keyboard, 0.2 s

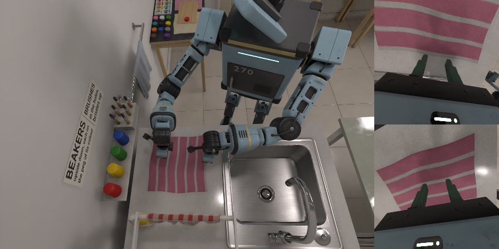R -225 997 349, -15 99 0, 12 2 99, 45. L -16 1010 326, -13 99 2, 11 -1 99, 45. Base. Camera 1975, -10 89 45, 99 11 0

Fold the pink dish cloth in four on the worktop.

B 8 -4 0.5
